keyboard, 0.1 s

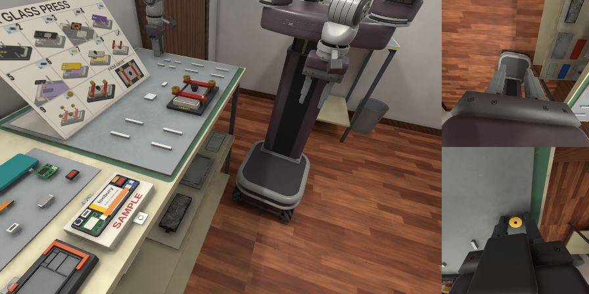R -272 392 1067, -1 100 0, 17 0 99, 39. L 274 306 541, 0 100 1, -90 -1 44, 40. Base. Camera 1253, 4 68 73, 100 -6 0

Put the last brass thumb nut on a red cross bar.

R> x39
